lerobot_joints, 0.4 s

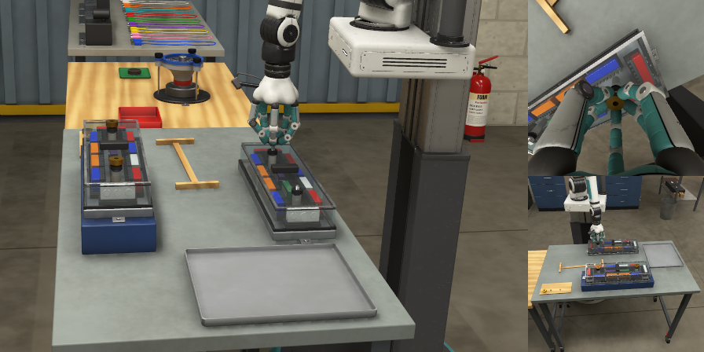R joints -32 27 142 0 10 -158, 325 164 958, 0 0 -100, -99 -17 0, 22, tips 0 -19 146, 17 -6 145, 11 15 146, -11 16 146, -18 -6 146. Torso joints 836. Base. Camera 567 2098 1583, -11 -93 -35, -99 10 5
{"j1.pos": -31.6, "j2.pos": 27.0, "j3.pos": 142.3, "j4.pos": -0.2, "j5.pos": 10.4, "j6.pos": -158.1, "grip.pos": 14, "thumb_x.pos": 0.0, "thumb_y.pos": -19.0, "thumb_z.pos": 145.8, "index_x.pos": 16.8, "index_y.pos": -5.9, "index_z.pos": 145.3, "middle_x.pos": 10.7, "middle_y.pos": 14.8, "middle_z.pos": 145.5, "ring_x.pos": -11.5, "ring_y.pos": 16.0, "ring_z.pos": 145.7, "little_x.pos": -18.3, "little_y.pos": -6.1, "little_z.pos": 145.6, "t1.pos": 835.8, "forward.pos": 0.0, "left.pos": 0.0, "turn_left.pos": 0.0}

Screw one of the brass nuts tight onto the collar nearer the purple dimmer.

{"j1.pos": -31.8, "j2.pos": 27.2, "j3.pos": 142.2, "j4.pos": 0.1, "j5.pos": 10.4, "j6.pos": -158.6, "grip.pos": 5, "thumb_x.pos": 0.0, "thumb_y.pos": -9.0, "thumb_z.pos": 140.6, "index_x.pos": 5.5, "index_y.pos": -1.1, "index_z.pos": 139.0, "middle_x.pos": 3.5, "middle_y.pos": 3.1, "middle_z.pos": 138.5, "ring_x.pos": -4.3, "ring_y.pos": 4.3, "ring_z.pos": 138.8, "little_x.pos": -6.2, "little_y.pos": -2.2, "little_z.pos": 139.1, "t1.pos": 835.8, "forward.pos": -0.2, "left.pos": -0.1, "turn_left.pos": 0.0}
